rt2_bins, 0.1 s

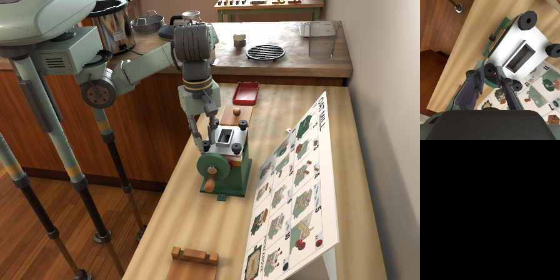R 619 -281 172, 0 0 -100, 88 47 0, 23. Base. Camera 750 -908 645, -15 79 -60, 99 12 -9

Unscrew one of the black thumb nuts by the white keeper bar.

0 128 128 128 128 128 171 223 128 128 128
